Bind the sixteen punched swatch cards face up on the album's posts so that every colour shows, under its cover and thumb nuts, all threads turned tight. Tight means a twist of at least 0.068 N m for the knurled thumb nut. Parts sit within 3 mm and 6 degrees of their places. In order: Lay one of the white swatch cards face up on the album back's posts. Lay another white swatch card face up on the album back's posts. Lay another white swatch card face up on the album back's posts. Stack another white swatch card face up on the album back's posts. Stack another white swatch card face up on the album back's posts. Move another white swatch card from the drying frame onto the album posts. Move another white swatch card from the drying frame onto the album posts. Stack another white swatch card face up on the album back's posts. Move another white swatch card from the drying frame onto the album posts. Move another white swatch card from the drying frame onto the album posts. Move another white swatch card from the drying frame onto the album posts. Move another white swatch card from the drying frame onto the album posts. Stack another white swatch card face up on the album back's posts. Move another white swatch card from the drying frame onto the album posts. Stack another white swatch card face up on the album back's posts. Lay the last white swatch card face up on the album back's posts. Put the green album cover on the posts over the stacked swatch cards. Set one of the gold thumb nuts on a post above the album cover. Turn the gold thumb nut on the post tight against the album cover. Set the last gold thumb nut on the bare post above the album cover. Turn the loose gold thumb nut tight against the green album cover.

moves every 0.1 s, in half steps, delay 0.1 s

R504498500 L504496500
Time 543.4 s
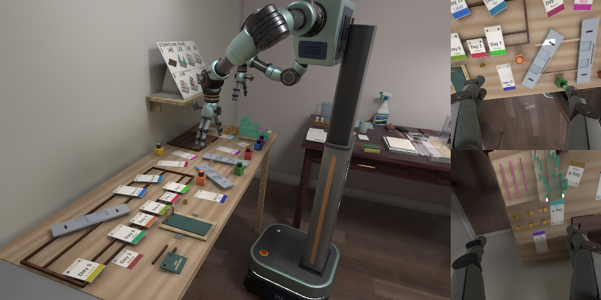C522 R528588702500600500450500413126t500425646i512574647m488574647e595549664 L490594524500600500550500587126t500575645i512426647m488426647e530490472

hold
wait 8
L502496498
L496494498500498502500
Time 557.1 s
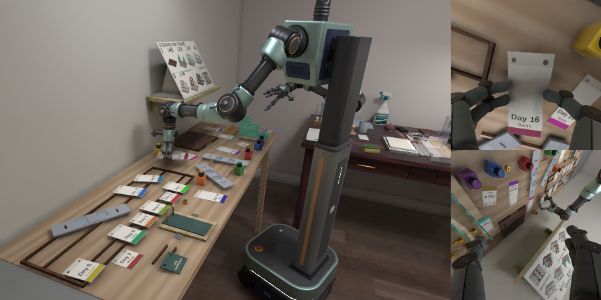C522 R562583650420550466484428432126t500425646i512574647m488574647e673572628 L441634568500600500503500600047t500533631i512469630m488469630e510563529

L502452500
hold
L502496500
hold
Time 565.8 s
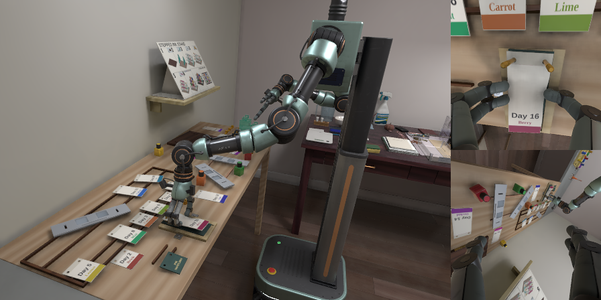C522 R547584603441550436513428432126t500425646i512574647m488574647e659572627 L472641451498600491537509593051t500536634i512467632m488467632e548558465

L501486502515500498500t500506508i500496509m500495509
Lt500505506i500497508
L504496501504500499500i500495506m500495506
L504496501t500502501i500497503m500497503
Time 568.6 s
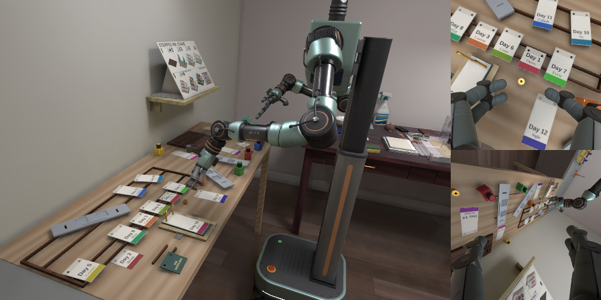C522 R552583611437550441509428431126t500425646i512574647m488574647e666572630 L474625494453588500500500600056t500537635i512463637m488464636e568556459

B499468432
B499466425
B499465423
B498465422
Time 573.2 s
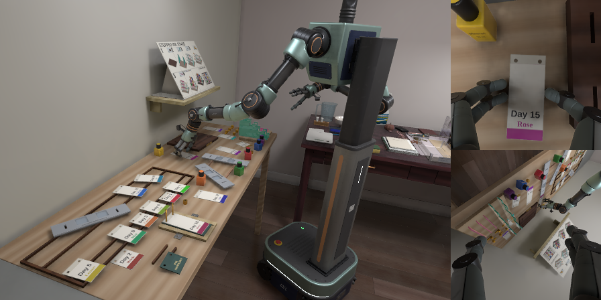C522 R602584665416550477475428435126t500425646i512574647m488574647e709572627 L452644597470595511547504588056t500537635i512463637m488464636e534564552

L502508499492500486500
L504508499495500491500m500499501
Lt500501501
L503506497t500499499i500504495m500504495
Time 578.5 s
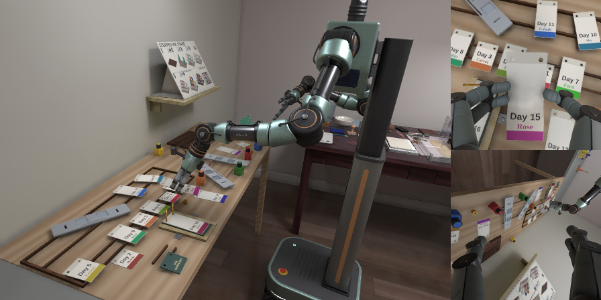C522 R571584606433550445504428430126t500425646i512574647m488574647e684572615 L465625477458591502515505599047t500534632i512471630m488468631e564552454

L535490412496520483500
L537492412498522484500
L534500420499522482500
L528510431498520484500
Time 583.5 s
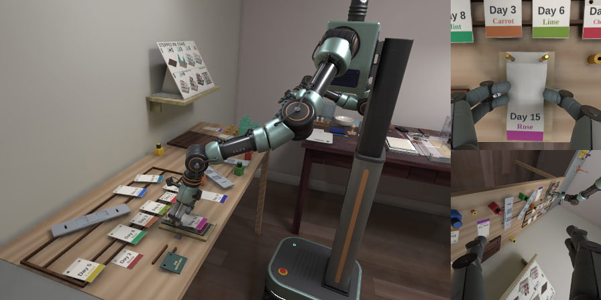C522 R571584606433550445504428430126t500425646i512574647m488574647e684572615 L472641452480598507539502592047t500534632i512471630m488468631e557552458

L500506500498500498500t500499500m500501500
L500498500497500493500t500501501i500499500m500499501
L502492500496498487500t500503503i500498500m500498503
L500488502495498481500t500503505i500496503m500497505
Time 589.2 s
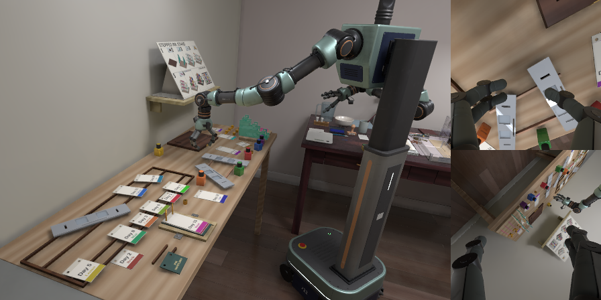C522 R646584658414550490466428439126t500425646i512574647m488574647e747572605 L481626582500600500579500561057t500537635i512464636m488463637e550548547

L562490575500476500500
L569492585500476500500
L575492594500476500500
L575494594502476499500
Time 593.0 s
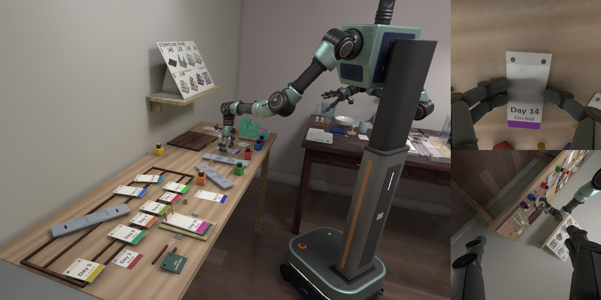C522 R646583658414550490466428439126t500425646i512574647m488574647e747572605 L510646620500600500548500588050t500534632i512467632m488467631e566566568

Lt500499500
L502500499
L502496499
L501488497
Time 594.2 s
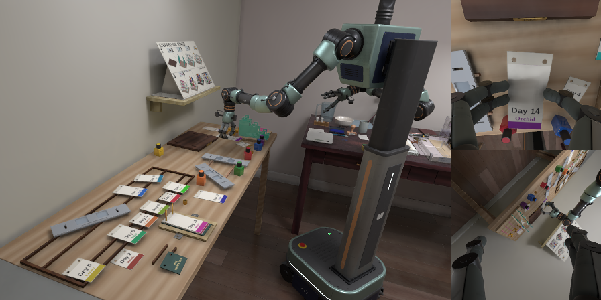C522 R646584658414550490466428439126t500425646i512574647m488574647e747572605 L510626619500600500548500588049t500535633i512469631m488468631e563564560

hold
hold
Lt500498498i500502499 B501501502
B505504510
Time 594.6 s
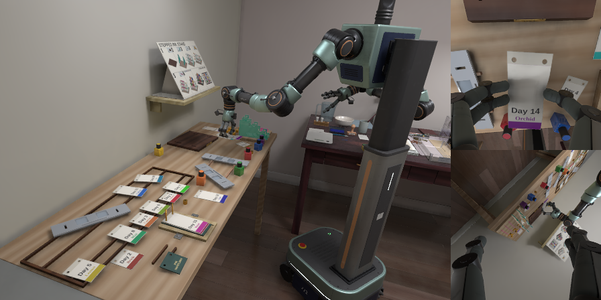C522 R646584658414550490466428439126t500425646i512574647m488574647e747572606 L510625620500600500548500588049t500535633i512469631m488468631e563564560

B510508521
B517513533
B522517543
B527521553
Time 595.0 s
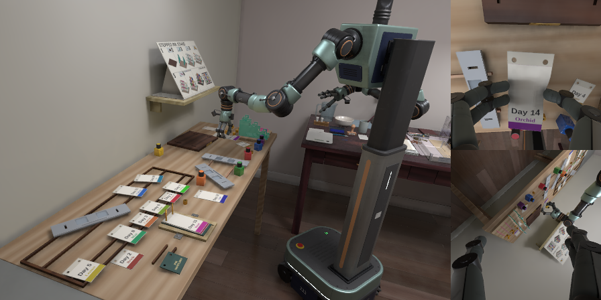C522 R636583658415549484471428437126t500425646i512574647m488574647e737572614 L502625610499600500542500591048t500534632i512469631m488469631e558564554

B530525562
B534529570
B535531575
B537532579
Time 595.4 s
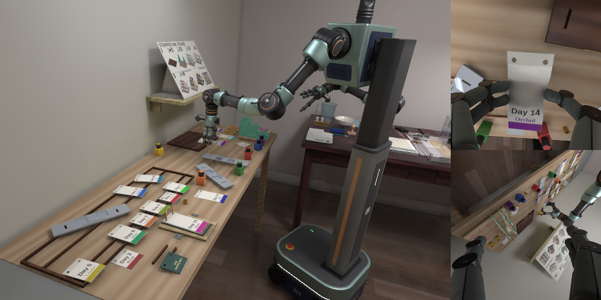C522 R605584656419550468482428433126t500425646i512574647m488574647e712572631 L483625584500600500525500597048t500534632i512469631m488469631e548564537

B538533582
B540535584
B540535583
L500500498 B538532579
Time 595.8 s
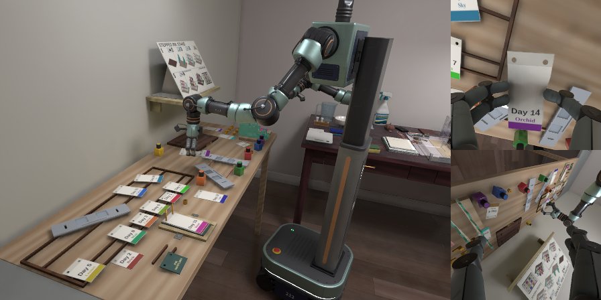C522 R568584643429550450499428430126t500425646i512574647m488574647e677572645 L466625544500600500501500600048t500534632i512469631m488469631e540564514

B536531576
B534529571
B531526564
Lm500502499 B526522556
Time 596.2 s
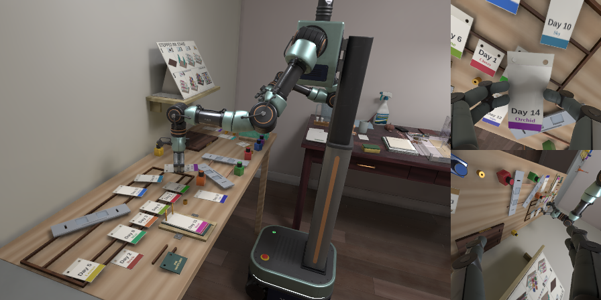C522 R538584624441550436514428432126t500425646i512574647m488574647e646572649 L459626505500600500480500598048t500534632i512469631m488469631e539564493

B522519547
B518515537
B514510527
B508505515
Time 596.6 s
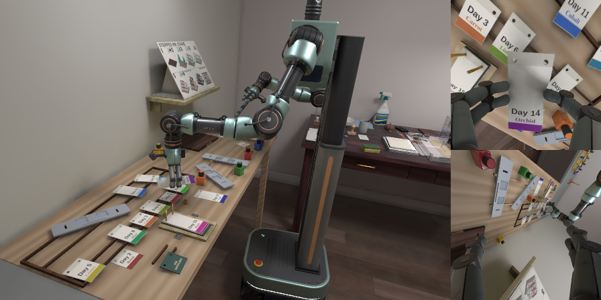C522 R521584609451550429523428434126t500425646i512574647m488574647e628572649 L460626481500600500467500594048t500534631i512469630m488469630e540564481

hold
hold
hold
hold
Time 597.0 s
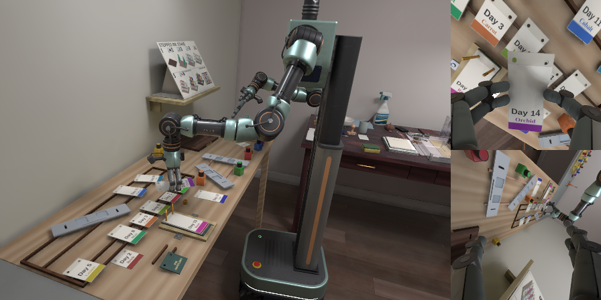C522 R521584608451550428523428434126t500425646i512574647m488574647e627572649 L460625480500600500466500594048t500534631i512469630m488469630e540564481

hold
hold
hold
hold
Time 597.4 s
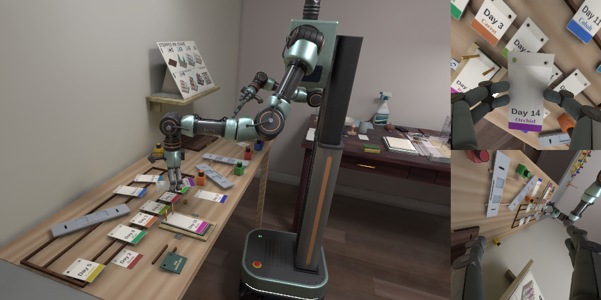C522 R520584608451550428523428434126t500425646i512574647m488574647e626572649 L460626480500600500466500594048t500534631i512469630m488469630e539564481

hold
hold
L512496479500516500500
L524496458497532501500
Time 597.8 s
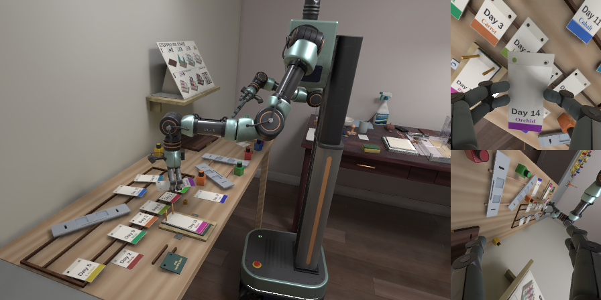C522 R520584608451550428523428434126t500425646i512574647m488574647e627572649 L460625480500600500467500594048t500534631i512469630m488469630e540563480

L534494436497540501500
L541492426497542501500
L544492419497542501500
L544494419498540499500
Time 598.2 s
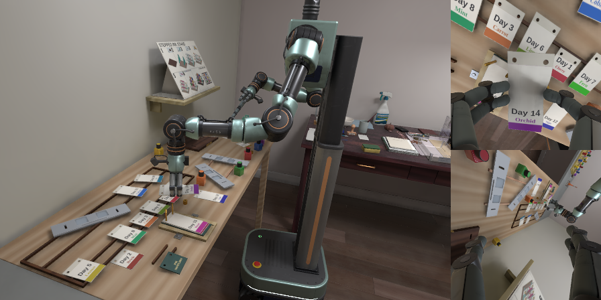C522 R520584608451550428523428434126t500425646i512574647m488574647e627572649 L467625466499600498495502600048t500534631i512469630m488469630e548557468

L540504428498540499500
L535514439497540501500
L522522462497540501500
L514524480496534498500
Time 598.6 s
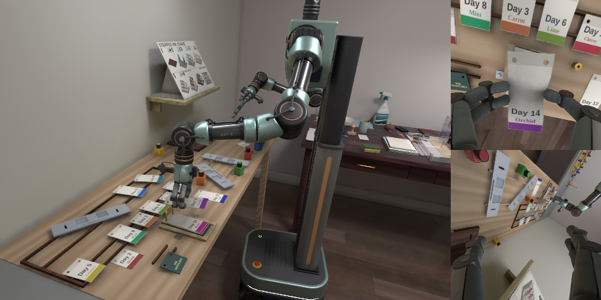C522 R520584608451550428523428434126t500425646i512574647m488574647e626572649 L474627451498600497524504597048t500534631i512469630m488469630e553551460

L507516494498522499500
L502504501
hold
hold
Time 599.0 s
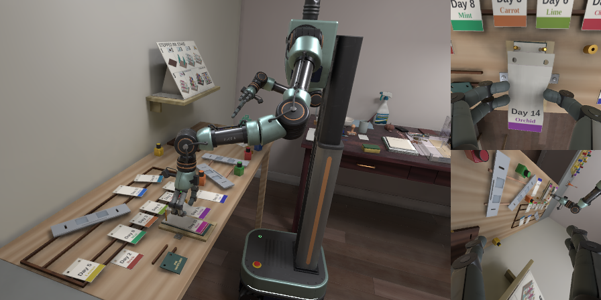C522 R520584608451550428523428434126t500425646i512574647m488574647e626572649 L475630450498600496536504593048t500534631i512469630m488469630e553552461

hold
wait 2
L489502506493500497500
L478506510489500495500
L480510511491500496500
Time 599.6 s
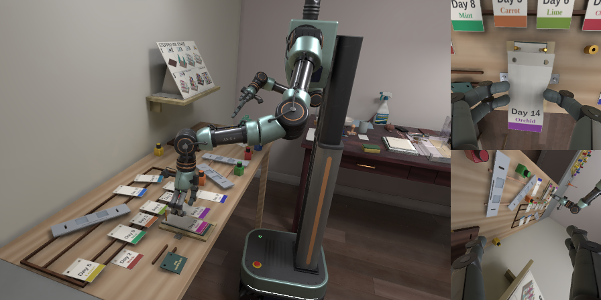C522 R521583608451550428523428434126t500425646i512574647m488574647e626572649 L473630450500600493536506593048t500534631i512469630m488469630e550555465

L491508505
L501504503
L504500502498500499500
hold
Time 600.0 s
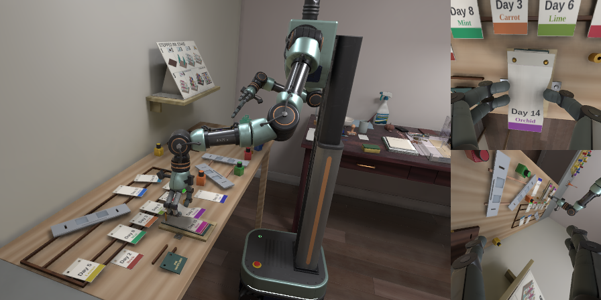C522 R520584608451550428523428434126t500425646i512574647m488574647e627572649 L471632451501600490537509593048t500534631i512469630m488469630e548557467

L504498502499500497500
hold
L503498499
L501498498
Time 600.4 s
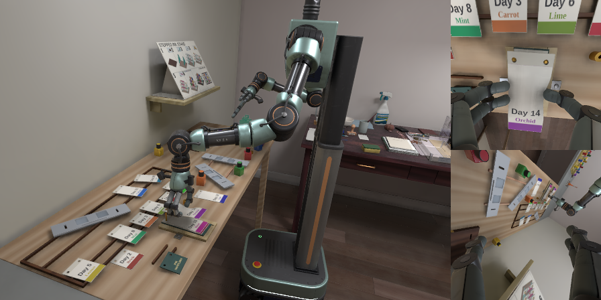C522 R520584608451550428523428434126t500425646i512574647m488574647e626572649 L472632451503599490537509593048t500534631i512469630m488469630e547557468

hold
L501498503498500499500
L501500503
L501500503
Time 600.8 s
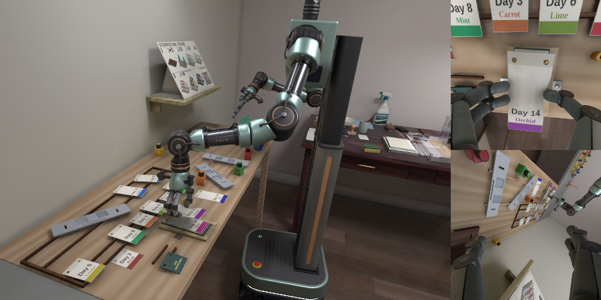C522 R520584608451550428523428434126t500425646i512574647m488574647e626572649 L471632451503599489537509593048t500534631i512469630m488469630e546558469

hold
hold
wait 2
L504504500501500507500
L504510502503500512500
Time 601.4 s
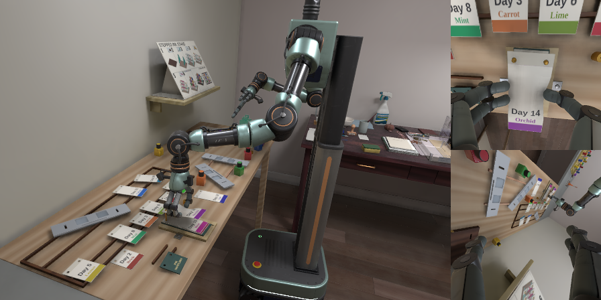C522 R520584608451550428523428434126t500425646i512574647m488574647e626572649 L471633451503599489537509593048t500534631i512469630m488469630e547558468

L504514502502500510500
L501514503
L502514501
L502514501
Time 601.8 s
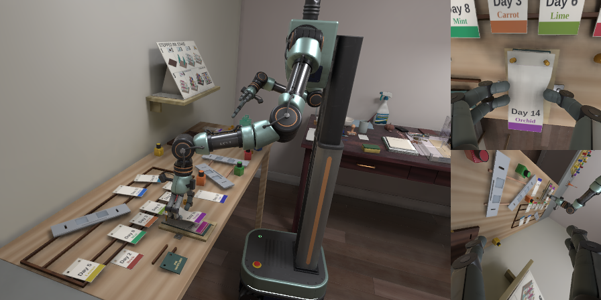C522 R521583608451550428523428434126t500425646i512574647m488574647e626572649 L471636451498600490536510593048t500534631i512469630m488469630e549558468

L501512503
L501512503
L502512501
L503512499
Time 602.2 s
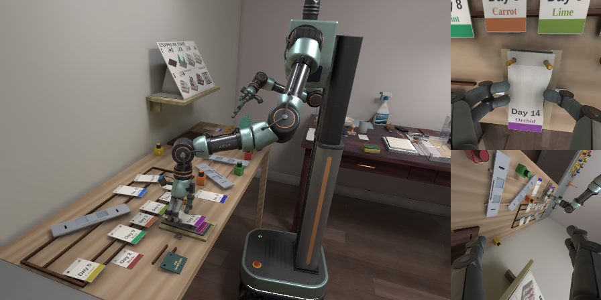C522 R520584608451550428523428434126t500425646i512574647m488574647e626572649 L471639451498600490536510593048t500534631i512469630m488469630e548559470

Lt500499500i500501500m500501500
L504498502502500501500t500501501i500499500m500499500
L504494502507500499500t500503504i500497502m500498502
L503490503510500498500t500504505i500496504m500496504
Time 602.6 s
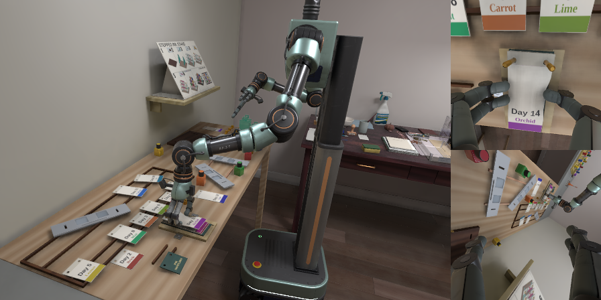C522 R520584608451550428523428434126t500425646i512574647m488574647e626572649 L472641451497600491536509593049t500535632i512469630m488468631e548559470

L501488503511500496500t500505507i500495506m500495506
L501486503511502496500t500508509i500495509m500495509
Lt500506507
L504494502503500499500t500502503i500496506m500496506
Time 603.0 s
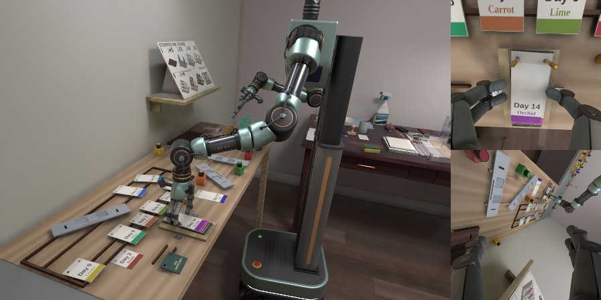C522 R520584608451550428523428434126t500425646i512574647m488574647e626572649 L471639452500600499537501593064t500543641i512462639m488462639e546558469

Lt500499500
hold
hold
L502498501
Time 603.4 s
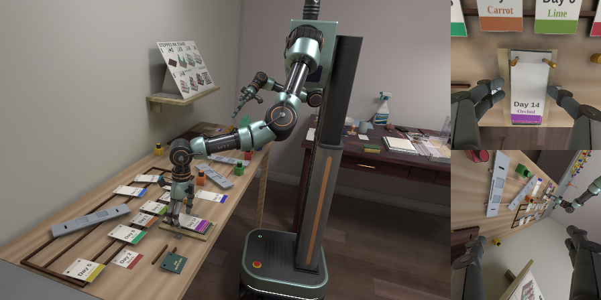C522 R520584608451550428523428434126t500425646i512574647m488574647e626572649 L472638452501600500537500593067t500543643i512459643m488459643e546558469

L502494501
L502470501
L502444501
L504426502
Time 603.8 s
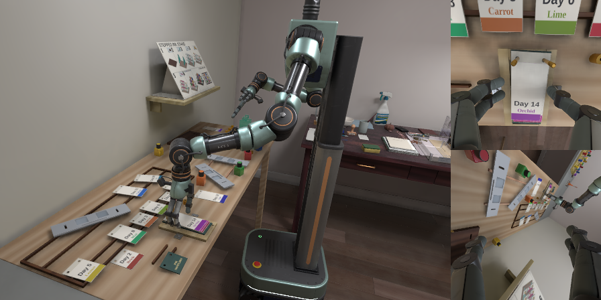C522 R520584608451550428523428434126t500425646i512574647m488574647e626572649 L472633452500600500537500593067t500543642i512459643m488459643e548556466

L504428502
L502452501
hold
hold
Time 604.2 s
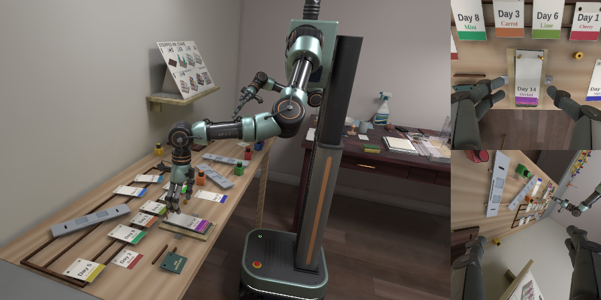C522 R521584608451550428523428434126t500425646i512574647m488574647e626572649 L472624452500600499537500593067t500543642i512459643m488459643e549551461

hold
hold
L504496502
hold
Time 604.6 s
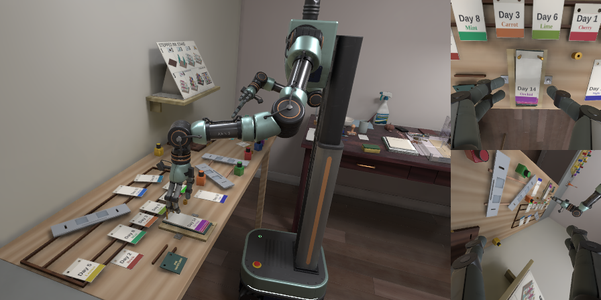C522 R520584608451550428523428434126t500425646i512574647m488574647e626572649 L472624452500600500537500593067t500543642i512459643m488459643e549551461

hold
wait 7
R502498501480520471500t500508500i500492500m500492500 L513488530
R502498501459542441500t500512500i500488500m500488500 L523478561
R504498502448552426500t500511500i500489500m500489500 L532468588
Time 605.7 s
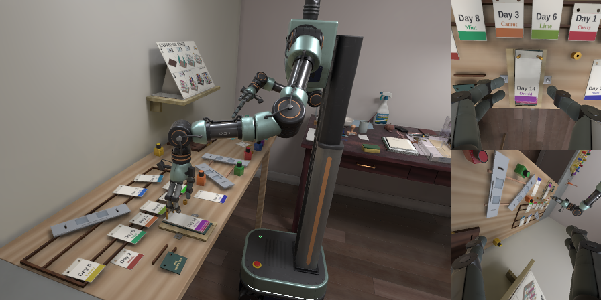C522 R520584608451550428507420440122t500430646i512569647m488569647e626572649 L473622455501600500537500593067t500543642i512459643m488459643e552551460

R505498504450550426500t500509499i500490499m500490499 L537464596
R503500503449552424500t500507500i500489500m500489500 L539462606
R501500503450552426500t500506500i500489500m500489500 L539464606
R502500501448552426500t500506500i500488500m500488500 L538462608
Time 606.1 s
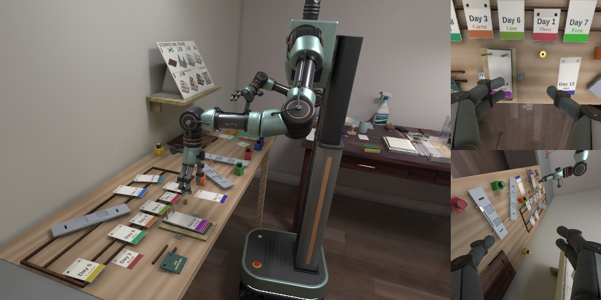C522 R520584608451550428447418479096t500442646i512555647m488555647e626572649 L480616475500600499537501593067t500543642i512459643m488459643e558552459

R502498501448552426500t500507500i500489497m500489497 L539462608504500500500
R502498501448552426500t500507500i500489492m500489492 L539462606514504504500
R501500503452548432500t500508500i500494495m500494495 L539464602523510506500
R498508514468532455500t500509497i500495493m500495493 L541464602532514508500
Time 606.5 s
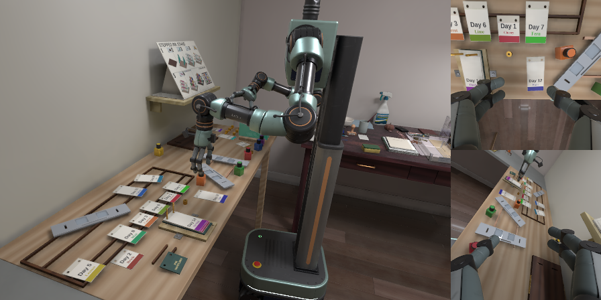C522 R520584608451550428414458530073t500449646i512540642m488540642e626572649 L488608498498600505539496592067t500543642i512459643m488459643e562556462

R492516527489512482500t500509493 L540466600535514510500
R485524542t500509490 L539464602538514513500
R481530551t500507501i500495498m500495498 L537464605538514513500
R480534559t500498502i500500499m500500499 L537464605538514513500
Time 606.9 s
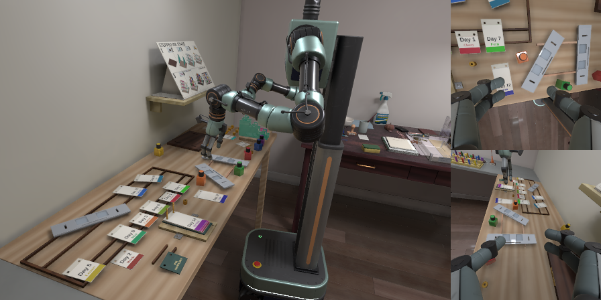C522 R518588614452550428413474541058t500461638i512536637m488536637e624569663 L496601519492595529548478585067t500543642i512459643m488459643e567552458

R478532562t500500497i500501500m500501500 L538464603537514515500
R479528565t500505497i500497500m500497500 L539466602536512517500
R480526563t500500497i500501500m500501500 L539466602536512517500
R480524563t500500497 L539466602536512517500
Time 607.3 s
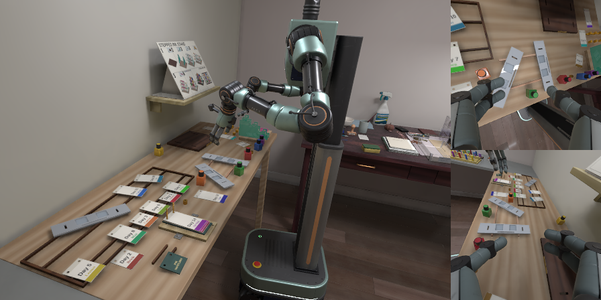C522 R513594627452550428412474541053t500464638i512534636m488534636e620564678 L503594541486584553559464572067t500543642i512459643m488459643e576558464

R479526565 L539466602536512519500
R479524565 L537468596535510520500
R480524563500502500500 L534472588535510520500
R479524561501510494500 L528478572534508518500
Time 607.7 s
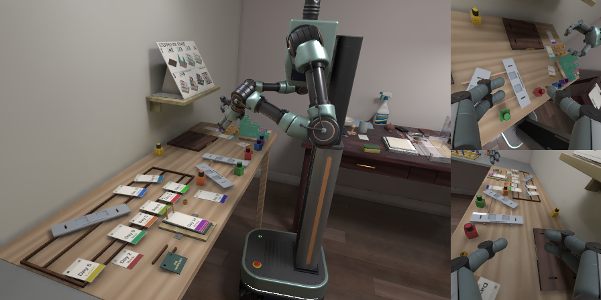C522 R508600641451550428413474541056t500463635i512536636m488536636e615561685 L511587562481565574570456557067t500543642i512459643m488459643e592571487

R479524561502518486500 L520484551530508516500
R479524561505526480500 L512492526519504511500
R478522558505530476500
R478522558505532476500
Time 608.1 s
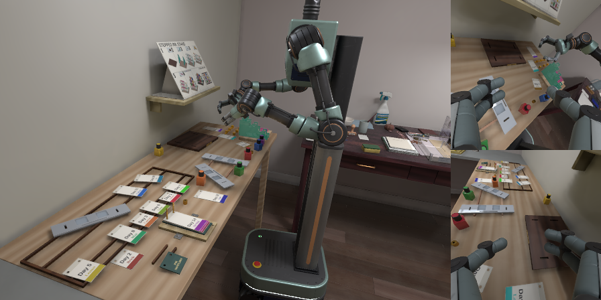C522 R503606656447558438418484555056t500463635i512536636m488536636e612559689 L514584572478549584576455546067t500543642i512459643m488459643e600572497

R479524561504534478500
R478524562503536479500
R478522562503536479500
R480522559505536480500
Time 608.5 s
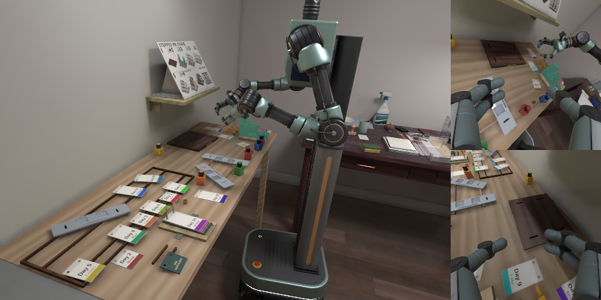C522 R498610667444566450430494571056t500463635i512536636m488536636e609558690 L514584571478549584576455546067t500543642i512459643m488459643e600572497

R480522559504536482500 L501498498
R479522561503538484500
R478520562502538486500
R478520562502540486500
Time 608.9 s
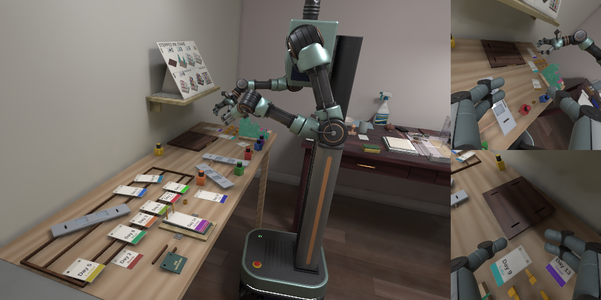C522 R494616681442574467450500587056t500463635i512536636m488536636e605560690 L514584571478550584576455546067t500543642i512459643m488459643e600572497

R478518562501540487500
R478518562503540488500
R479520561504540491500
R480524559503540493500
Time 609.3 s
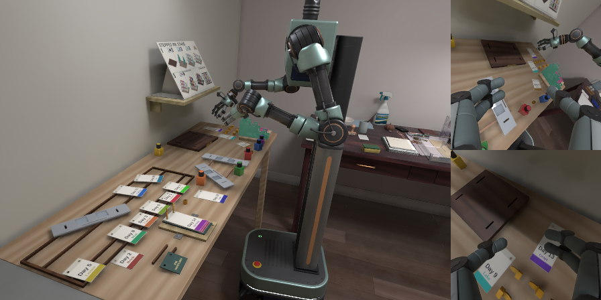C522 R489620694442580484477503597056t500463635i512536636m488536636e599563688 L514584572478550584576455546067t500543642i512459643m488459643e600572497

R481532555503540493500
R487544542503540495500
R491552529502540496500
R495550515503542497500
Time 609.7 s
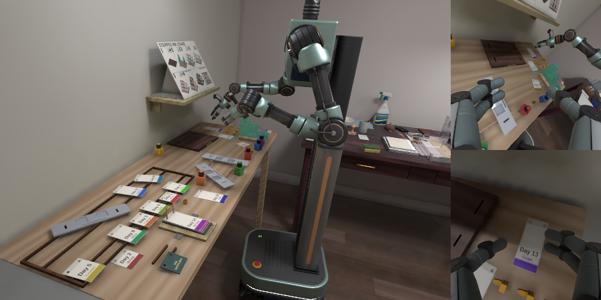C522 R485628705444583501505502600056t500463635i512536636m488536636e593567682 L514584572478550584576455546067t500543642i512459643m488459643e600572497

R497544505505540498500
R500536500504532500500
R501526498502522501500
R501512498
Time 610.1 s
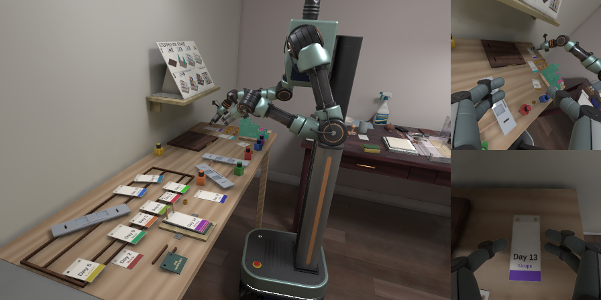C522 R485638707447583517530500595056t500463635i512536636m488536636e590572674 L514584571478550584576455546067t500543642i512459643m488459643e600572497

hold
R503498499
hold
hold
hold
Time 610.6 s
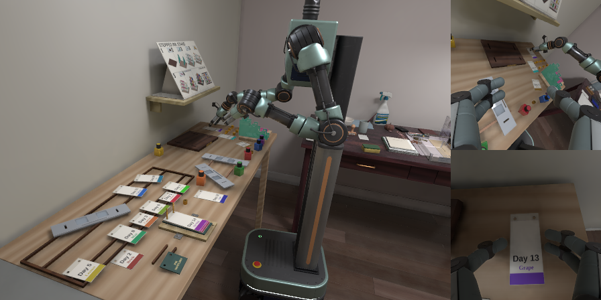C522 R485639707447583518533500595056t500463635i512536636m488536636e589572674 L514584571478550584576455546067t500543642i512459643m488459643e600572497

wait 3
R501496498 L503500497
hold
hold
R501498498
hold
R501500498501500498500
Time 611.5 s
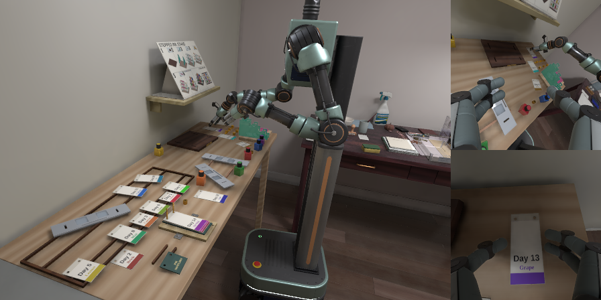C522 R484639707447583518533500595056t500463635i512536636m488536636e589572674 L514584571478550584576455546067t500543642i512459643m488459643e600572496

R501508498500502487500
R499518497496502474500
R499520497495500472500
R499518497496500474500
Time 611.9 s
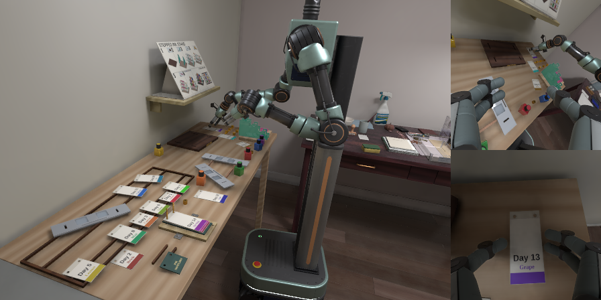C522 R484641707457589517533498594056t500463635i512536636m488536636e582572672 L514584571478550584576455546067t500543642i512459643m488459643e600572496

R501512498496502476500
R501508498495502478500
R500506500495500482500
R502508501494500484500
